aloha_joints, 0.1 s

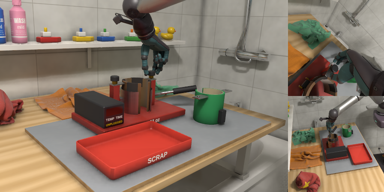R joints -36 54 -10 56 -27 82 113, 627 219 160, 1 1 -100, 24 -97 -1, 36, tips 15 21 124, 24 73 126, 7 72 125, -10 40 66, -22 39 60. Torso joints 685. Camera -112 792 324, 78 -57 -26, -59 -81 4
[-0.633, 0.946, -0.173, 0.971, -0.477, 1.430, 1.966, 0.38, 0.015, 0.021, 0.124, 0.024, 0.073, 0.126, 0.007, 0.072, 0.125, -0.010, 0.040, 0.066, -0.022, 0.039, 0.060, 0.685]

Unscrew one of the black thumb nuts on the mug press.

[-0.582, 1.150, -0.204, 0.588, -0.303, 1.833, 2.252, 0.28, 0.015, 0.026, 0.124, 0.024, 0.067, 0.126, 0.007, 0.068, 0.125, -0.010, 0.041, 0.066, -0.021, 0.039, 0.060, 0.685]
